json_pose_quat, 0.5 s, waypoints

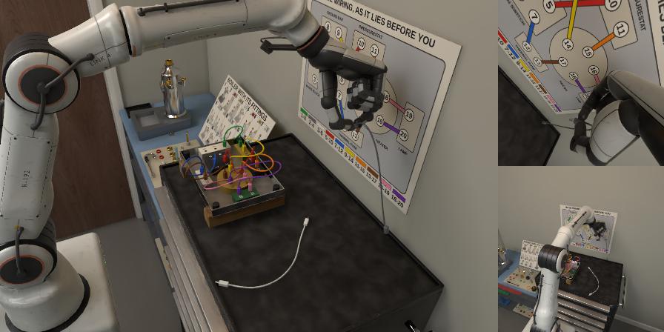R 738 -100 298, 2 -46 -89, 100 4 0, 0, tips 25 53 154, 26 80 157, 9 64 89, -14 60 80, -31 59 73. Base. Camera 238 -651 740, 34 72 -60, 91 -42 0
{"arm": {"position": [0.738, -0.100, 0.298], "rotation": [0.172, 0.674, 0.699, -0.166], "gripper": 0.000, "thumb": [0.025, 0.053, 0.154], "index": [0.026, 0.080, 0.157], "middle": [0.009, 0.064, 0.089], "ring": [-0.014, 0.060, 0.080], "little": [-0.031, 0.059, 0.073]}, "base": [0.000, 0.000, 0.000]}

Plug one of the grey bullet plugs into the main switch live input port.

{"arm": {"position": [0.759, 0.037, 0.297], "rotation": [0.306, 0.486, 0.798, -0.184], "thumb": [0.025, 0.057, 0.152], "index": [0.026, 0.076, 0.155], "middle": [0.009, 0.064, 0.090]}}
